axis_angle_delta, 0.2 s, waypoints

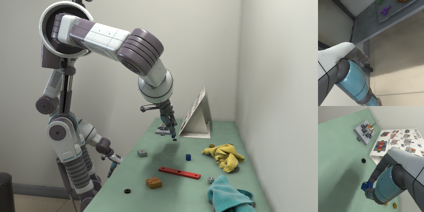R 496 -131 873, 35 -11 -93, 33 95 1, 3, tips 21 42 153, 24 74 155, 9 55 79. L 216 303 445, -6 16 -99, -100 -1 6, 119, tips 22 14 152, 30 -130 154, 6 -130 154. Camera 182 -1447 1281, 17 97 -20, 98 -18 0

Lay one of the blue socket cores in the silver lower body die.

right position: 1.1 6.1 0.2; rotation: 0.82 -0.56 -0.05 0.8; gripper: 0.0; thumb: 0.2 1.8 -0.6; index: 0.3 -1.6 -0.6; middle: 0.0 0.0 0.0
left position: 0.0 0.0 0.0; rotation: -0.99 -0.11 -0.02 0.1; thumb: 0.0 0.0 0.0
